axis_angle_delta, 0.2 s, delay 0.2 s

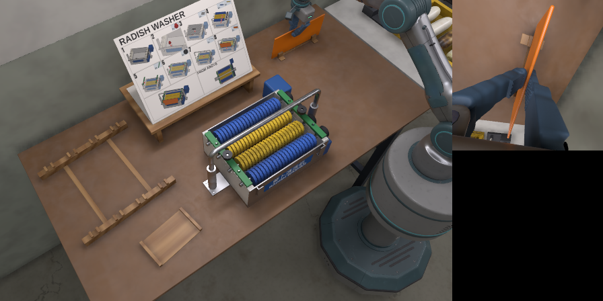R 719 156 96, 5 1 -100, 99 14 5, 4. Base. Camera -240 927 1172, 46 -23 -86, -44 -90 0

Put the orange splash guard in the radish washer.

position: 0.0 0.0 0.5; gripper: 0.0
base: 0.0 0.0 0.0
